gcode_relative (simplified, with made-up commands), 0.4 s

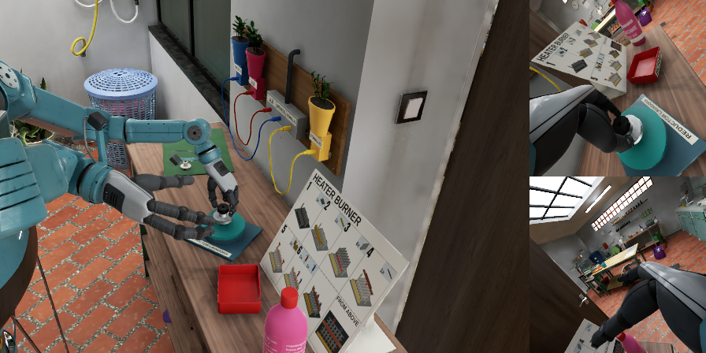R 507 -108 449, 92 30 -25, 31 -95 -3, 96, tips 15 -12 123, 21 106 124, 4 106 125. L 541 342 100, -1 1 -100, -77 64 1, 28, tips 15 -17 124, 16 -77 126, 6 -44 74. Base. Camera 559 -697 877, 7 84 -54, 100 -6 5

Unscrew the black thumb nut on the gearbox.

T2 G91 G1 X-1.3 Y-0.1 Z0.1 A0.2 B0.1 C-37.5 S28.4
